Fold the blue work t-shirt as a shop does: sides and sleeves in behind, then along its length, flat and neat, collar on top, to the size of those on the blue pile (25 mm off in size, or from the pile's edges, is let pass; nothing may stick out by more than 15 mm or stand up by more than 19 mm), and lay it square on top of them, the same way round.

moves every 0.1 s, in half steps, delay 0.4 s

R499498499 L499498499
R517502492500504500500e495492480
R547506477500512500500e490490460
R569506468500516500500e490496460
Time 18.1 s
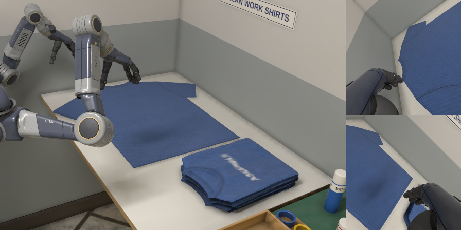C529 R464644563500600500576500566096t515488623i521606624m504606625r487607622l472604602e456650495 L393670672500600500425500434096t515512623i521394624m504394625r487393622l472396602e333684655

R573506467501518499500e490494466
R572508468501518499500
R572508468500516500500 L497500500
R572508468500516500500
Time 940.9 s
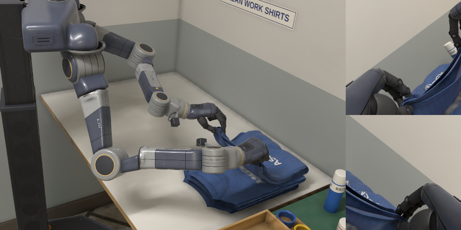C529 R580684520549578539561437548001t517538624i526554626m507555627r490543556l478542551e467678496 L554684563562578507423563492002t518462624i527444625m506446625r490457556l478458551e478647633

R485514492 L485514492500500497500
R483514491501500499500 L482514492500500497500
R482514492 L480516491500500497500
R480516491501498499500 L480516491500500497500
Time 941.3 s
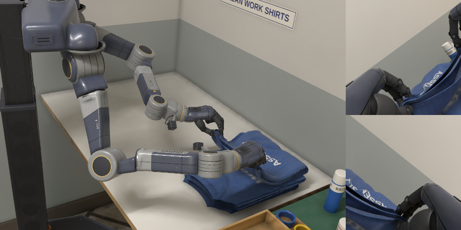C529 R577686518550577540560436548001t517538624i526554626m507555627r490543556l478542551e465680498 L552686562563577506423564493002t518462624i527444625m506446625r490457556l478458551e478648632

R480516491502498496500 L480516491
R480516491 L480516491500500497500
R480516491501500499500 L480518491e496504484
R479516489 L479518489500500497500
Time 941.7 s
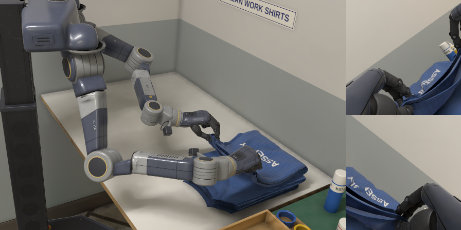C529 R574690516550576541560435547001t517538624i526554626m507555627r490543556l478542551e462681498 L549690560565576506424565493002t518462624i527444625m506446625r490457556l478458551e476650630

R479516489501500499500 L480514491500500497500
R482516490 L480516491500500497500
R483514491503500497500 L482516490500500497500
R482514492 L482514492500500497500
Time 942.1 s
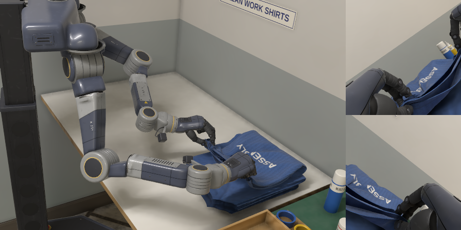C529 R571694514552575542558434547001t517538624i526554626m507555627r490543556l478542551e459683500 L545694557566575507426566493002t518462624i527444625m506446625r490457556l478458551e475652627

R482512492500500497500 L482512492
R485510492500500497500 L483512491500500497500
R485510492 L485510492
R486510494501500499500 L486510494
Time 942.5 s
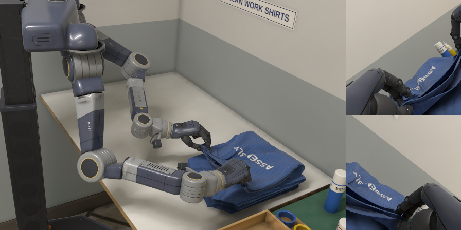C529 R567698512553573543557432546001t517538624i526554626m507555627r490543556l478542551e456685502 L541698555567573507427568493002t518462624i527444625m506446625r490457556l478458551e474654624

R489508497 L489508497
R493504498 L493504498500500497500
hold
hold
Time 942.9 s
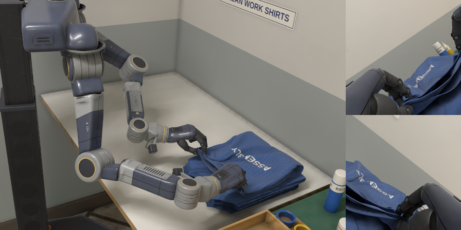C529 R564700510554572543556431545001t517538624i526554626m507555627r490543556l478542551e454686504 L539700553569572507428569493002t518462624i527444625m506446625r490457556l478458551e472656621

hold
hold
R503488506 L503490506499502501500
R510480510 L510480510
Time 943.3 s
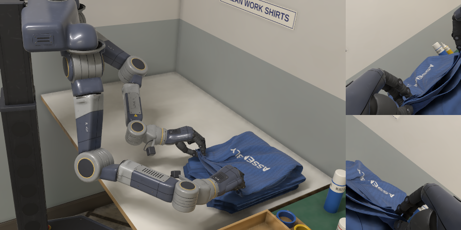C529 R563702509554572544556431545001t517538624i526554626m507555627r490543556l478542551e454686504 L538701553569572507429570493002t518462624i527444625m506446625r490457556l478458551e471657620

R515476513499500501500 L517476512500500503500
R518474513 L518474513
R521472513499500501500 L519472515
R521470516 L521470516500500500500e514480515
R521468516499500501500 L524468516500500503500
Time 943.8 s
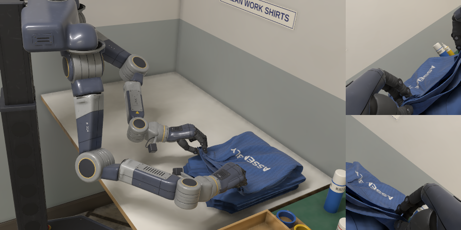C529 R565699510554572544556431545001t517538624i526554626m507555627r490543556l478542551e455686504 L539699554569572507428569493002t518462624i527444625m506446625r490457556l478458551e472656622

R524466516e518486481 L524468516
R525464518497502500500 L525466518500500503500
R525462518499500501500 L526464519
R526462519499500501500 L526462519499500501500
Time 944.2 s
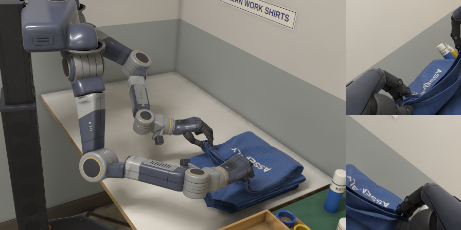C529 R570693513553573543557432546001t517538624i526554626m507555627r490543556l478542551e458684502 L544693557568573507427568493002t518462624i527444625m506446625r490457556l478458551e475653625

R528462518 L528462521499500501500
R529460522499500501500 L530460521500502503500
R530458521 L530460521e511472517
R530458521499500501500 L532458522
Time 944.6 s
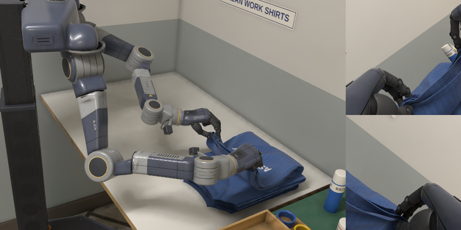C529 R576686517551575542558434547001t517538624i526554626m507555627r490543556l478542551e462681498 L550686560566575507426566493002t518462624i527444625m506446625r490457556l478458551e477649629

R530458521499500501500 L532458522500502503500
R532456522499502501500 L532458522
R532456522499502501500 L533456524499502501500
R532456522499500501500e540464487 L533456524499502501500
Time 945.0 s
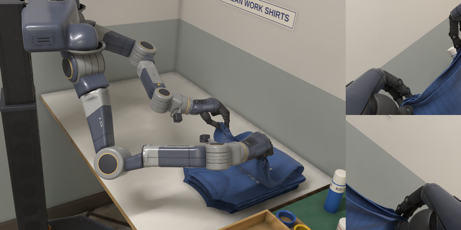C529 R583678521550576541559435548001t517538624i526554626m507555627r490543556l478542551e469676495 L557678565565576506424565493002t518462624i527444625m506446625r490457556l478458551e479645634

R532456522497500500500 L533456524500502503500
R532456522497500500500 L530456521e507470507
R533456524499500501500 L532456522
R533456524 L530458524500502500500
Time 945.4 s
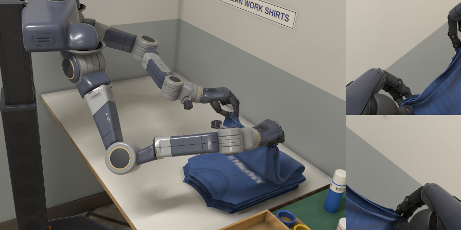C529 R591669526549577540561437548001t517538624i526554626m507555627r490543556l478542551e477670493 L565669569563577505423563494002t518462624i527444625m506446625r490457556l478458551e480640638

R532458522 L529460522
R532460522 L528458521
R532460522 L526460519
R532460522 L528460518500502500500
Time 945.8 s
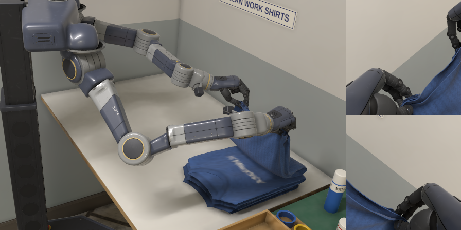C529 R599660531548579539561438549001t517538624i526554626m507555627r490543556l478542551e486662492 L573660574562578505422562495002t518462624i527444625m506446625r490457556l478458551e482634640

R530460521 L526460519
R529462522 L526462519e503474497
R529462522 L523464519
R529464519 L522462518
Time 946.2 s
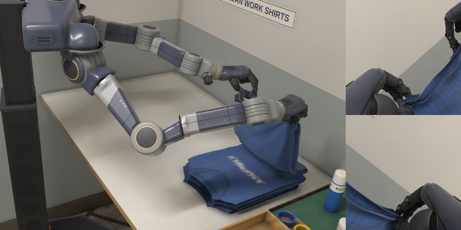C529 R607652535548579539561438549001t517538624i526554626m507555627r490543556l478542551e494655495 L580652578562579504421562495002t518462624i527444625m506446625r490457556l478458551e482630641

R528464518 L521464516499502499500
R525466518 L522466515
R522466518 L521468516
R521468516 L518468513500500500500
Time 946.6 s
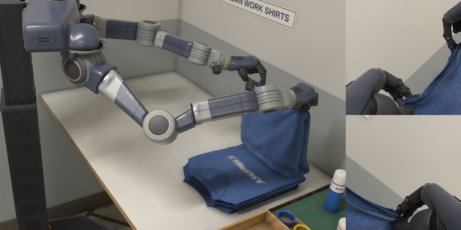C529 R614644540548579539561438549001t517538624i526554626m507555627r490543556l478542551e502647498 L586644582561579504421562496002t518462624i527444625m506446625r490457556l478458551e483625641

R518470516 L515470513
R517470515 L515472513
R515472513 L515472513
R514474512 L511476512
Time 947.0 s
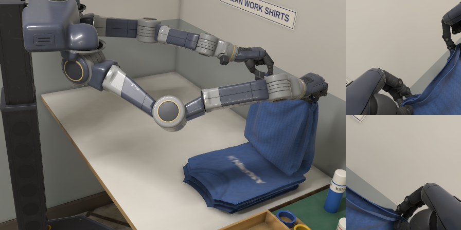C529 R620637543548579539561438549001t517538624i526554626m507555627r490543556l478542551e507638504 L592637585562579503421562496002t518462624i527444625m506446625r490457556l478458551e483622640

R511480509 L510478510
R504486507 L504486507
hold
hold
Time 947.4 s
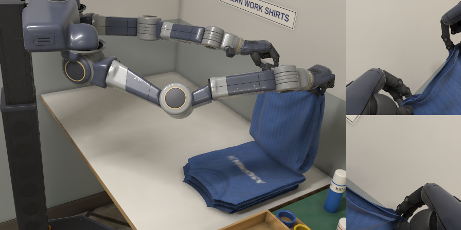C529 R625632546548578539561438549001t517538624i526554626m507555627r490543556l478542551e512631509 L596632588561579503421561496002t518462624i527444625m506446625r490457556l478458551e484618637

hold
hold
hold
hold
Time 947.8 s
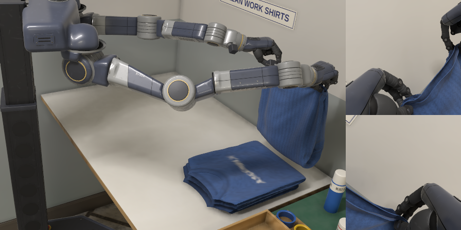C529 R627630547548578539561438549001t517538624i526554626m507555627r490543556l478542551e513626512 L597630589561579503421561496002t518462624i527444625m506446625r490457556l478458551e484617636

hold
R491498503 L494498503
hold
L494498503
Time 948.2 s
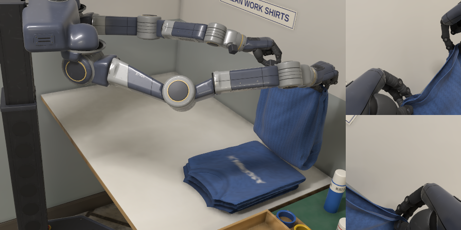C529 R627630547548578539561438549001t517538624i526554626m507555627r490543556l478542551e513626512 L597630589561579503421562496002t518462624i527444625m506446625r490457556l478458551e484617636

hold
hold
hold
R496504504 L497506503
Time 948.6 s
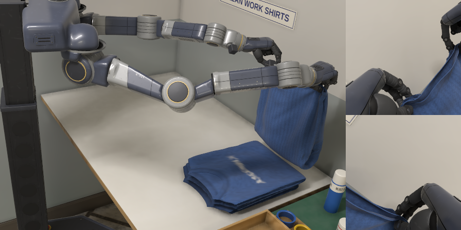C529 R626630547548578539561438549001t517538624i526554626m507555627r490543556l478542551e513627512 L597630589561579503421562496002t518462624i527444625m506446625r490457556l478458551e484617636

R497514506 L498514504
R498520504 L498520504
R497520503 L498520504
R496518501 L497520503
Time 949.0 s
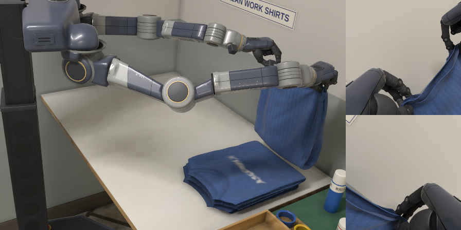C529 R626630547548578539561438549001t517538624i526554626m507555627r490543556l478542551e513627512 L597630589561579503421562496002t518462624i527444625m506446625r490457556l478458551e484617636

R494518500 L497520503e499502499
R493518501e499504499 L493518501e500504497
R489518500 L492516500
R485516495 L486518497
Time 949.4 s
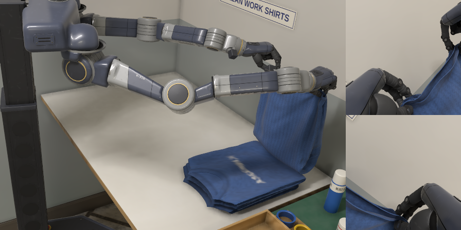C529 R627635548548578539561438549001t517538624i526554626m507555627r490543556l478542551e513630513 L598635589561579503421561496002t518462624i527444625m506446625r490457556l478458551e484620637

R479518492499500501500 L482518495
R473516489 L478516491
R466516488t504538479 L473516489
R465516483 L471518486
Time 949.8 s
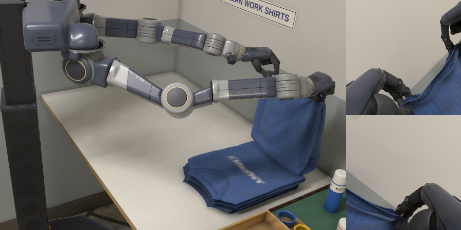C529 R626639547548578539561438549001t517538624i526554626m507555627r490543556l478542551e512631511 L597639589561579503421562496002t518462624i527444625m506446625r490457556l478458551e484621637

R467516485 L471518486
R468520486 L472518488
R471522486 L473520489
R472522488 L473524489e498508504
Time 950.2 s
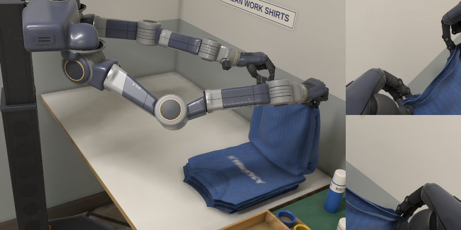C529 R621643544548579538562439549001t517538624i526554626m507555627r490543556l478542551e508638506 L593643586562579503421562496002t518462624i527444625m506446625r490457556l478458551e483624639

R472522488501500499500 L473524489
R472522488 L473522489
R471522486 L473524489500498500500
R471524486 L475526488
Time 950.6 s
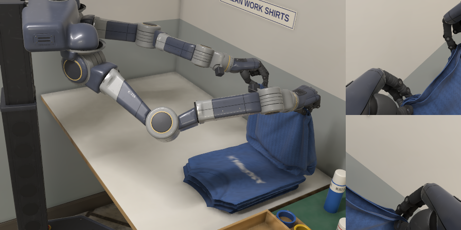C529 R615648541548579538562439549001t517538624i526554626m507555627r490543556l478542551e503646501 L588648583562579503421562496002t518462624i527444625m506446625r490457556l478458551e483627641

R472526488 L474524486
R472526488e478520491 L472526488500500497500
R471526489e476520489 L472526488
R471524486501500499500 L473526489
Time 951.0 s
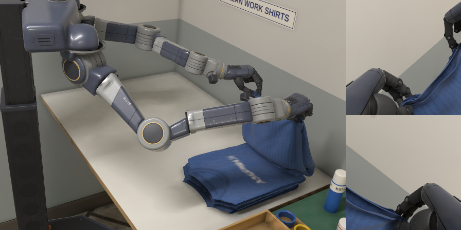C529 R610654538549578539561438549001t517538624i526554626m507555627r490543556l478542551e498653498 L583654580562579503421562496002t518462624i527444625m506446625r490457556l478458551e482629642

R471526486 L472526488500498500500
R471526486 L474526486
R471526486 L472528485
R471526486501498499500 L472526488e499512490
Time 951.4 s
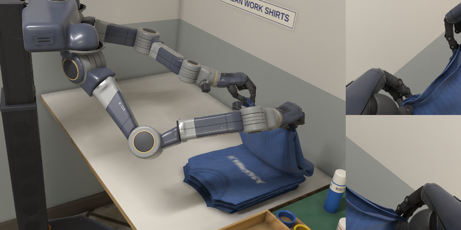C529 R604660534549578539561438549001t517538624i526554626m507555627r490543556l478542551e492658495 L577660577563578504422563496002t518462624i527444625m506446625r490457556l478458551e482633642

R471526486 L472526488500498497500e497510491
R471526486 L472526488
R471526486 L472526485
R471526486501500499500 L474526486
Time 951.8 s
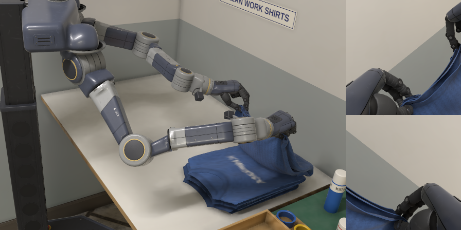C529 R599666531549578539561437548001t517538624i526554626m507555627r490543556l478542551e486664494 L572666574562578504422563495002t518462624i527444625m506446625r490457556l478458551e481637640

R472524485 L472528488499498499500
R474524486 L472526488500498497500
R472526488 L472526488
R472526488 L475524488
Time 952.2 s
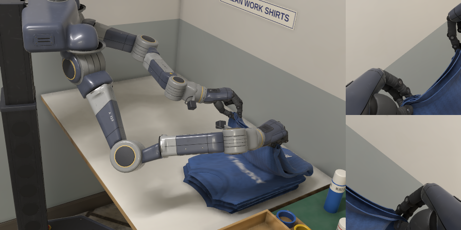C529 R593672528549577540560436548001t517538624i526554626m507555627r490543556l478542551e480670495 L567672571563577505423564494002t518462624i527444625m506446625r490457556l478458551e480640639

R474524486500500497500e476512501 L474524486
R472524488 L474524486500498497500
R472524488 L473526489
R475522488 L475524488e496510484
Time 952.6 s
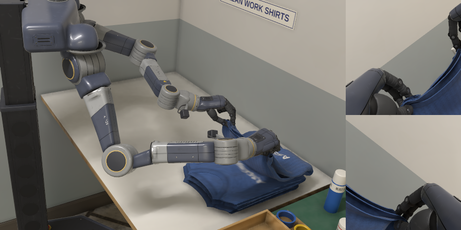C529 R587679524550577541560436548001t517538624i526554626m507555627r490543556l478542551e474674496 L561679568564576506424564494002t518462624i527444625m506446625r490457556l478458551e479644636

R475522488501500499500 L475524488e496508484
R475522488 L476522489499498499500e495510483
R476522489501500499500 L476522489500498497500
R476522489501500499500 L476522489500500497500
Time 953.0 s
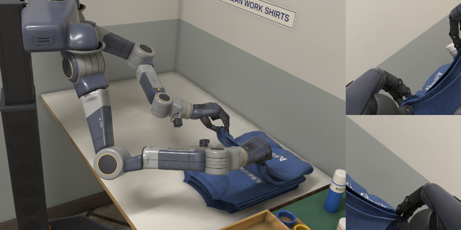C529 R582684521551576541559435548001t517538624i526554626m507555627r490543556l478542551e469678497 L556684565565576506425565493002t518462624i527444625m506446625r490457556l478458551e478648634

R476522489501500499500 L476522489
R478520491501498499500 L478520491500500497500
R479520489501498499500 L478520491
R480518491501500499500 L479520492500500497500
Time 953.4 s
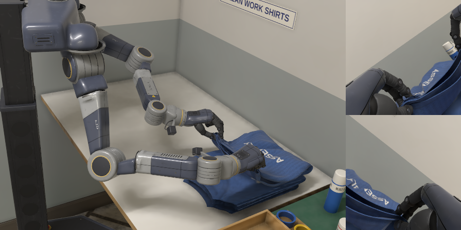C529 R577689518552575541559434547001t517538624i526554626m507555627r490543556l478542551e464681499 L552690562566575507425566492002t518462624i527444625m506446625r490457556l478458551e477650630

R482518492 L480516491
R482516492500500497500 L480516491500502497500
R482516492 L482516492
R482514492501500499500 L483516494500500497500
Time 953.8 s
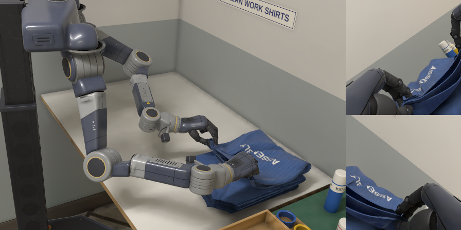C529 R573695516552574543558433546001t517538624i526554626m507555627r490543556l478542551e461683501 L548695559567574507426567492002t518462624i527444625m506446625r490457556l478458551e475653628

R485512492501500499500 L483514494
R486512494501500499500 L483514494
R487512495 L486510494
R490506498 L492504497
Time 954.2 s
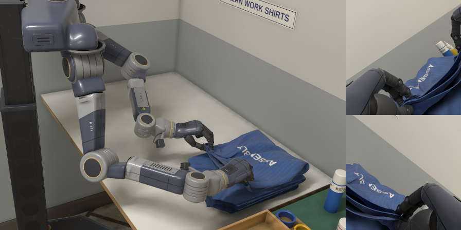C529 R570698514553573543557432546001t517538624i526554626m507555627r490543556l478542551e458685503 L544698557568573507428569493002t518462624i527444625m506446625r490457556l478458551e473656626

hold
hold
hold
hold
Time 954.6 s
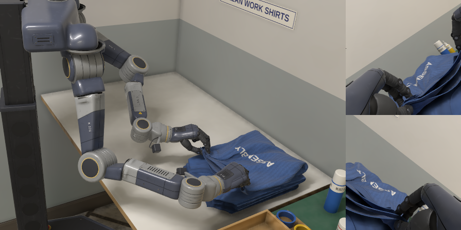C529 R567701512554572544556431545001t517538624i526554626m507555627r490543556l478542551e456686504 L542701556569572507428569493002t518462624i527444625m506446625r490457556l478458551e472657624

hold
R500498500 L497500500
hold
R500498500
L499498501
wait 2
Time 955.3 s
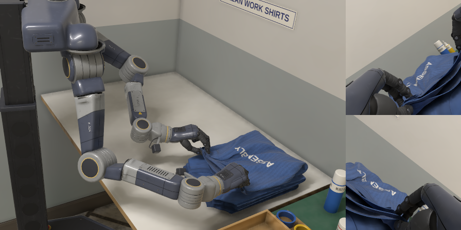C529 R567702512554572544556431545001t517538624i526554626m507555627r490543556l478542551e456686504 L542701556569572507428569493002t518462624i527444625m506446625r490457556l478458551e472658623

R496498501 L497500500
R494502500 L496502498
R494504500 L494504500
R494506497 L494506500
R493506498 L493508498
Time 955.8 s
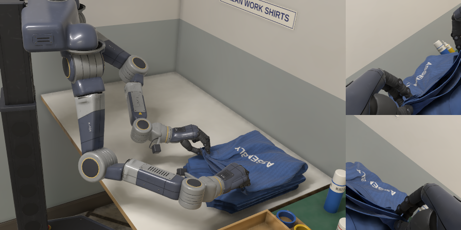C529 R568702512554572544556431545001t517538624i526554626m507555627r490543556l478542551e457685504 L542702556569572507428569493002t518462624i527444625m506446625r490457556l478458551e472658623

R494504500 L493506498
R494504500 L493506498
R494504500 Le502496493
L496502501
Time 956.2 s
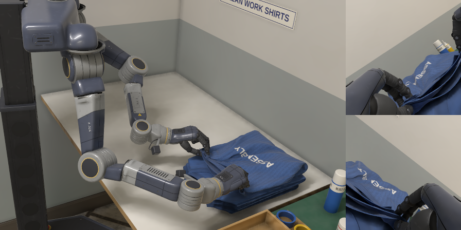C529 R567703512554572544556431545001t517538624i526554626m507555627r490543556l478542551e456686504 L541703555569572507428569493002t518462624i527444625m506446625r490457556l478458551e471658623

hold
hold
hold
Rt503534483i494482492m498481489 L497500500t502465482i493516493m499514491r500500501
